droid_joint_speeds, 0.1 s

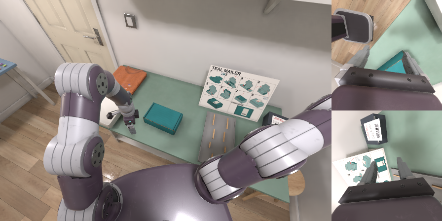R joints 77 27 34 100 -57 -28 -71, 248 -627 175, 49 -43 -75, -63 42 -65, 56. L joints -13 35 11 108 0 25 -77, 429 100 162, 0 0 -100, 100 -1 0, 92. Torso joints 757. Base. Head -10 54. Camera 13 -15 842, 57 -10 -81, -17 -98 0

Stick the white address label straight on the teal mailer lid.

[0.39, 0.60, -0.37, -0.50, -0.64, -0.34, 0.60, 0.41, 0.01, 0.00, 0.00, 0.00, 0.00, 0.00, -0.01, 0.02, 0.000, 0.000, 0.000, 0.00, 0.00, 0.00]
